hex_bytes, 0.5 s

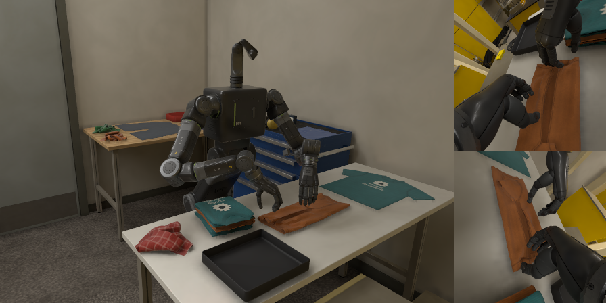R 175 616 1271, -3 100 1, 100 3 -7, 37, tips 15 21 124, 21 73 125, 4 73 125, -13 73 122, -28 75 109. L 326 596 1304, 1 100 5, 24 -5 97, 39, tips 15 -20 124, 21 -74 125, 4 -74 125, -13 -75 122, -28 -76 109. Base. Camera 1482, 0 29 96, 100 -2 0

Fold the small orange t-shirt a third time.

7FB7DA8167CC7F153A9D68008008008008008008008008008008008008008008008BC52481C8417EDAE2964800800800800800800800800800800800800800800800800800800
